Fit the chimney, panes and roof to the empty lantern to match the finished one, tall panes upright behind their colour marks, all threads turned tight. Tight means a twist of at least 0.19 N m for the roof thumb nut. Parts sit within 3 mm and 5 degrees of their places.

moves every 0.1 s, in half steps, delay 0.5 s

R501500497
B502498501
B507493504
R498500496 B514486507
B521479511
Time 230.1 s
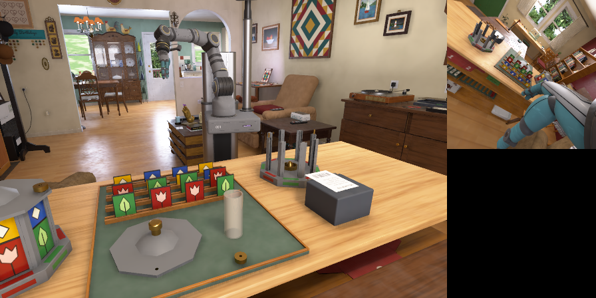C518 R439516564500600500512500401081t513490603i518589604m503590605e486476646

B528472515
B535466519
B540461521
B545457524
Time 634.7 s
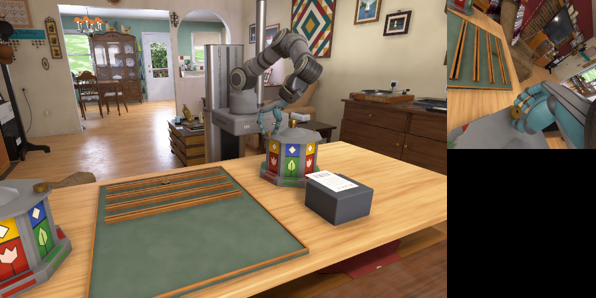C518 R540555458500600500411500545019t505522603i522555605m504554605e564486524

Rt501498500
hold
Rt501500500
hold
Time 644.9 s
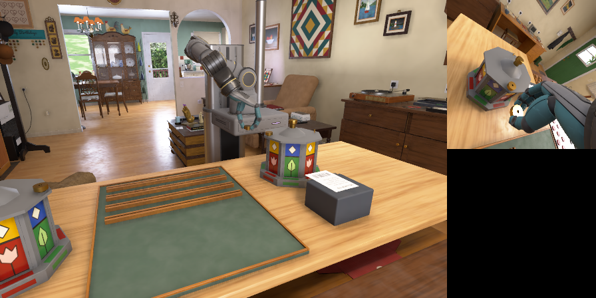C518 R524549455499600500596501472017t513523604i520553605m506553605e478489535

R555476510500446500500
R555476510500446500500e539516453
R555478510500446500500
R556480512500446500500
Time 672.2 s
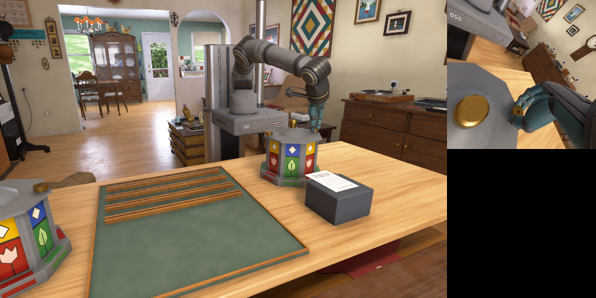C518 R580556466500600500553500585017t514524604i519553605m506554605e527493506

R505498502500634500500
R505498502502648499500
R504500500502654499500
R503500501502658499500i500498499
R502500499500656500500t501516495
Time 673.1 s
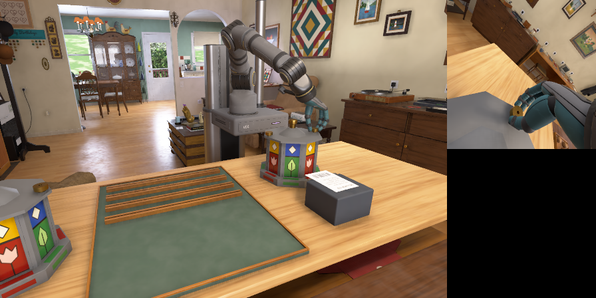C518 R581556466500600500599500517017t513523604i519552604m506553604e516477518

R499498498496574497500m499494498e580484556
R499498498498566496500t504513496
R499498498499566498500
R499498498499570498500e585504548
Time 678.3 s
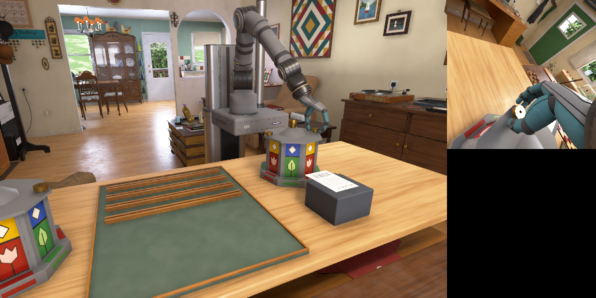C518 R581556467498600501578502438030t513518604i520561605m505560605e525463534

R495502503503376501500t500501500i500491500m500490500
R496502502501404502500t500502499i500499500m500499499
R496502502501440502500t501508499i500498500m500498499
Rt501515497i499497499m500496498
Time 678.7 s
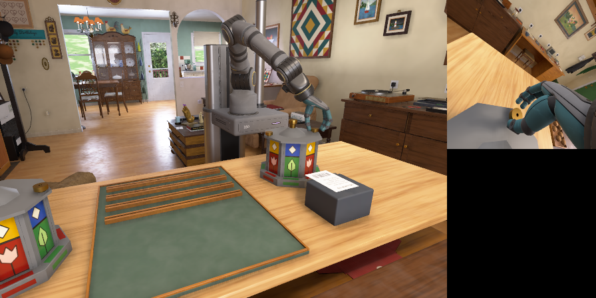C518 R581555466500600500600500509031t513517604i520561605m505561605e516475519

Rt501518496i499493499m500493498
Ri499494499m500494498
Rt501515496i500495499m500494498
hold
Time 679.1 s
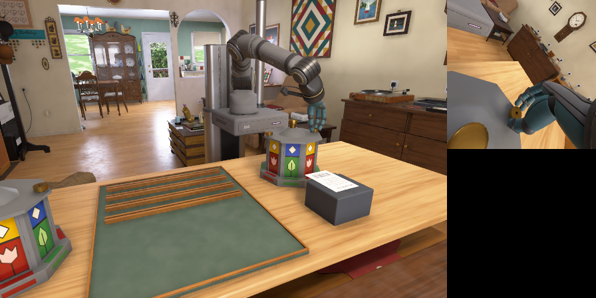C518 R581555466500600500571500571024t513519604i520555605m505555605e522489508

Rt501516495
hold
R504500503500508500500
R504500503500526500500
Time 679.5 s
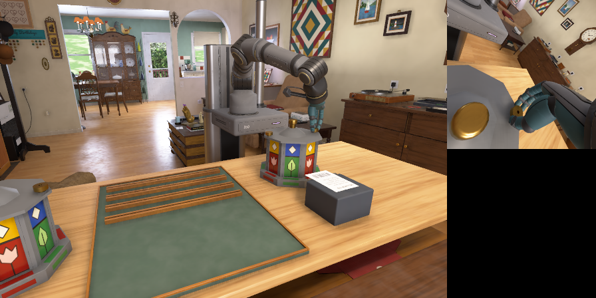C518 R580556466500600500560500580017t513524604i519553605m505554604e525492506

R505500504500554500500
R505500504500592500500
R505498502500622500500
R505498502500642500500
R505500502500650500500
R504500503500654500500
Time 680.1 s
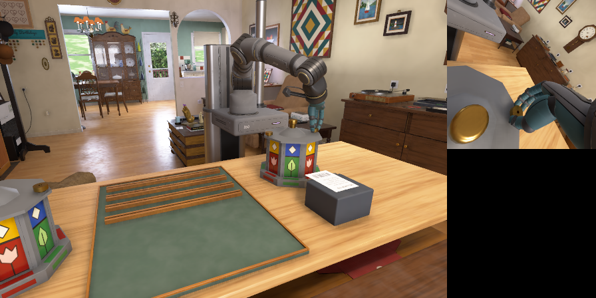C518 R580556466500600500565500576017t513524604i520553605m505554604e524491507

R503500501500654500500
R501502502500646500500t502517495i499498499
R500502500500636500500t503517495
R498502501499618498500t504517495
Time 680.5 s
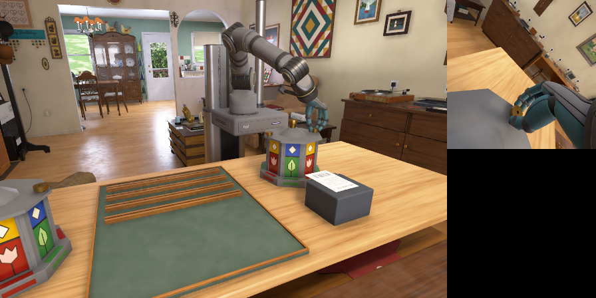C518 R581556466499600500596501527017t513523604i520552605m505553604e517481514

R499500498496596497500
R500498500496580497500m500493498
R500498500496570497500e581490553
R500500500499568498500
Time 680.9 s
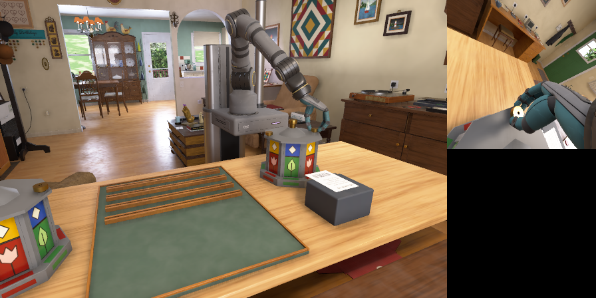C518 R581556466498600501587502452017t511523604i520552604m505554604e520467529

R500500500499572498500t504514496i499496499e582504546
R500500500499580498500
R499498498497588499500e588520545
R499498498496602500500
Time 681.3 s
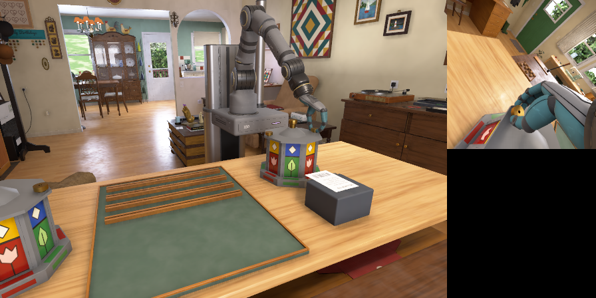C518 R581556466499600501553502415016t512525604i520553604m505555605e535460540

R499498498496620500500t503512496i499494498m499491497
R499498498496638500500
R497498499496648500500
R498500501497652499500
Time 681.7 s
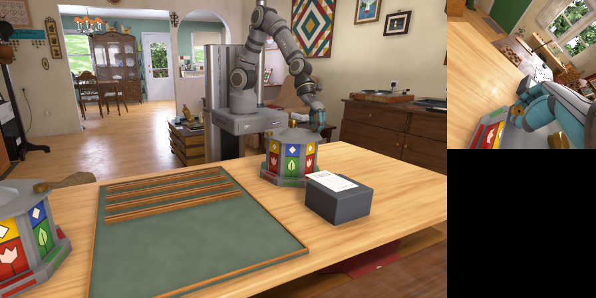C518 R581556466499600502518502402016t513526604i520554605m506556605e547460547

R499500503498652501500t500513496
R499500503500652500500
R497500504500652500500
R498500505500652500500
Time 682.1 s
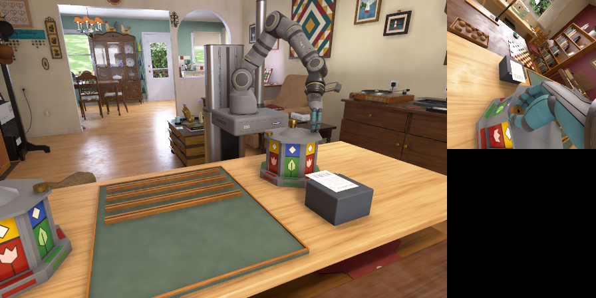C518 R581556466500600501458501409016t515525604i519554605m505555605e561466552

R498500505502652499500t499513496m500493497
R498500505503638501500t499507498i500497499m500497498
R498500505503616501500t499500500i500499500m500500501
R500500504503584501500t500499500i500501500m500501500
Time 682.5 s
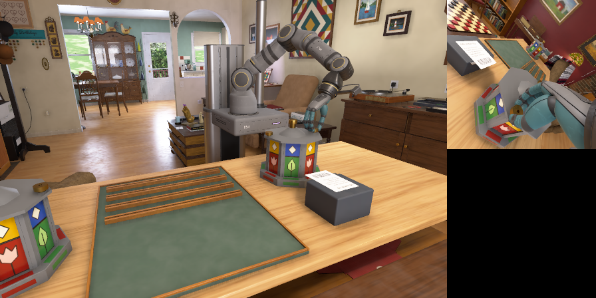C518 R581556466500600499405500468016t515525604i519554605m505554605e574479546

R500500504502550499500t500499500i500502500m500502500
Rt500499500i500503500m500503500
Rt500499500i499503500m500504500
R498498501500490500500t500498499
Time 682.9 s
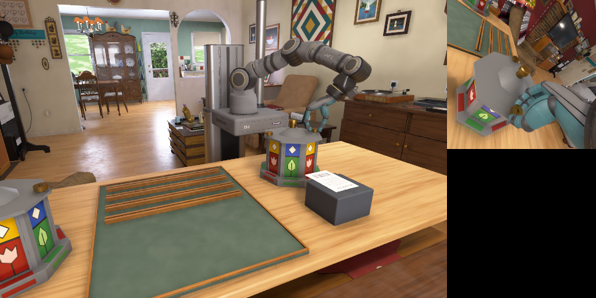C518 R580556466500600499410501544017t515524604i520554605m505554604e576493530

R498498501500468500500t500498499i500501500m500502500
R497498499500436500500
R497498499500402500500t500499500m500501500
R499498498500376500500t499499500i500501500m500502500
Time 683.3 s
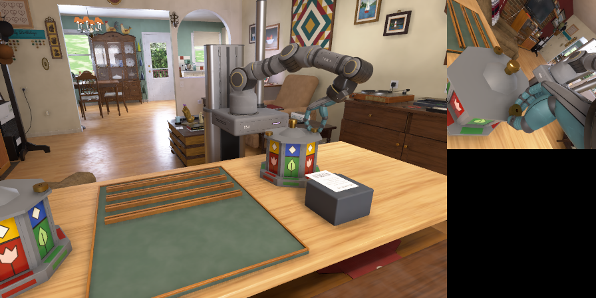C518 R581556467500600500426500567023t515521604i520557605m505557605e572499523

R499498498500360500500t498498501i500502501
R499498498501354502500
R497498499501352502500
R500498500499350503500m501500501
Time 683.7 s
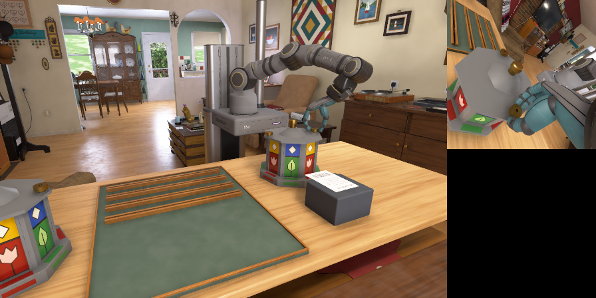C518 R580556466500600500415500553027t515520603i520559605m505559605e574497525

R500498500498350501500t499500500
R501500502500350500500
R501500502500352500500
R503502501500356500500
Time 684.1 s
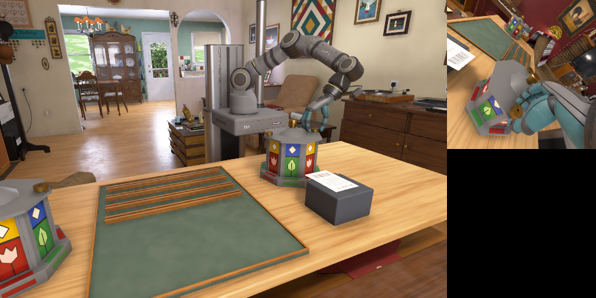C518 R580556466501600500401501485030t514518604i520561606m505561605e577486539

R503502501499366498500
R504502503501376497500
R503498501499396498500i500501500
R502498499499414498500e408482457
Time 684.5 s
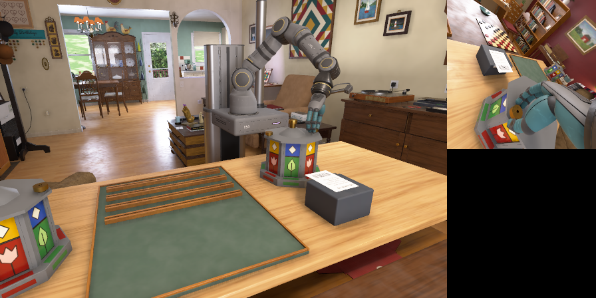C518 R580556466500600500441500419031t513517604i520561606m506561606e569472551

R501498497497428499500i501500499
R501498497499436498500m499501499
R500498496500436500500m499502500
R500498496500428500500e413512448
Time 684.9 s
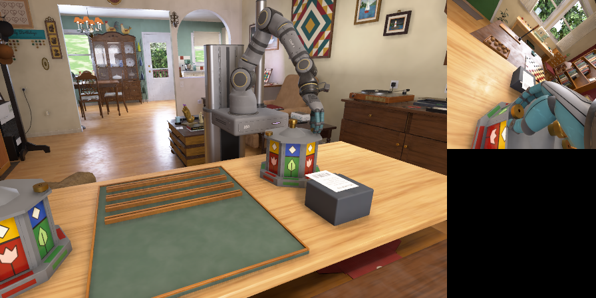C518 R580556466500600501508501400031t513518604i519561606m506560605e553462550

R501498497501420497500m500501500
R503496496501412497500e416528442
R504496498500396496500
R503496496500378496500i500500501m501500501
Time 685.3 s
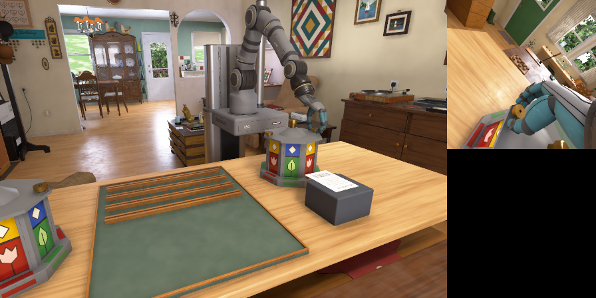C518 R581556467499600500546501411030t513518604i520561605m505560605e540460543

R501496497500364496500
R499496498501356497500
R497498499501354497500
R496500500502354499500
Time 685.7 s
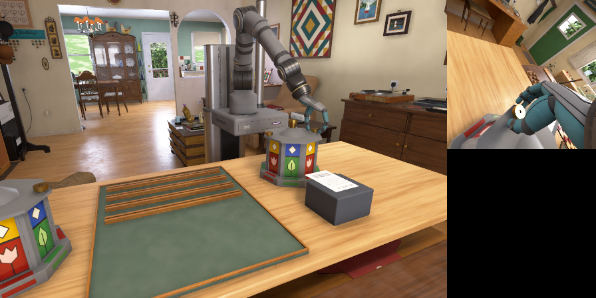C518 R581556467498600500578502437031t513518604i520561605m505561605e527462535

R496502500502372499500
R496504500501396502500
R498506501501432502500
R498510501
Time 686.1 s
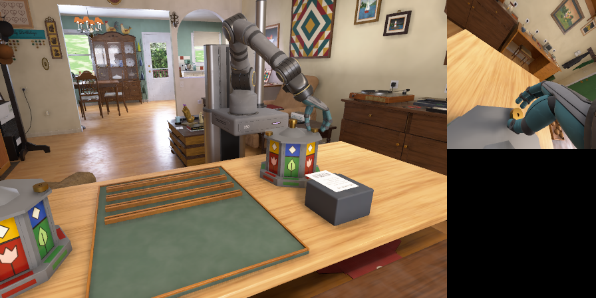C518 R581556467500600500600500502031t513517604i520561606m506561606e517472523

hold
hold
hold
hold
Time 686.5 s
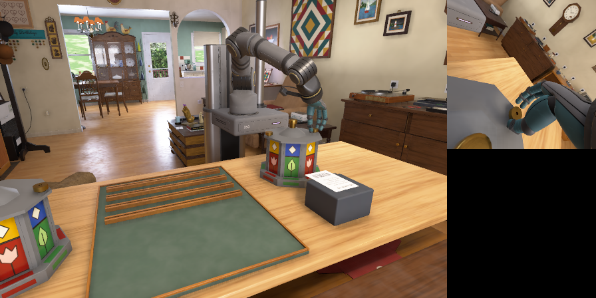C518 R581556466500600500577500563031t513517604i520561606m506561606e520485510

R500500500t500504501i500494500m500494500
R500496500t500510501m500489500
Rt500511500i500493500m500494500
Rt500505499i500493499m500494499
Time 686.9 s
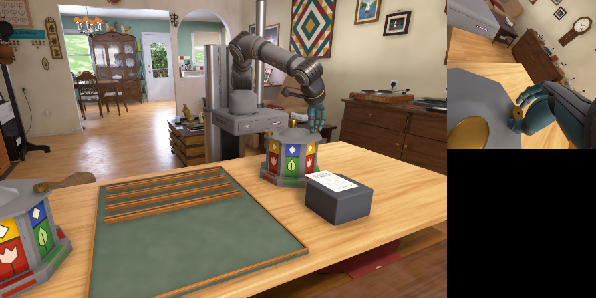C518 R581556467500600500570500572031t512518604i520561606m506561606e523489508

Rt501507498i499497499m499497499
R503498501500504500500t501513496i499495498m499494497
R503498501500522500500t502521493i499494498m499491496
R503498501500548500500t502522493i499493498
R503496501499586498500i499493498m500491496
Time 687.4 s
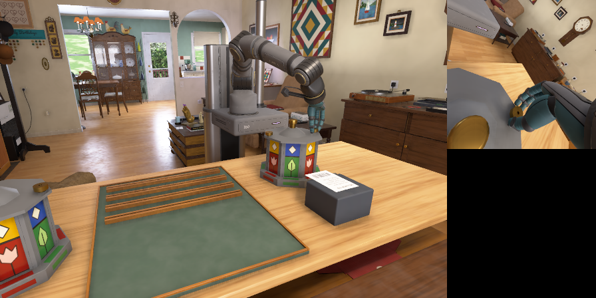C518 R581556466500600500570501572021t512521606i520555606m506554606e523489508

R503496501499618498500
R503496501499640498500
R503498501502650499500
R501498502502654499500
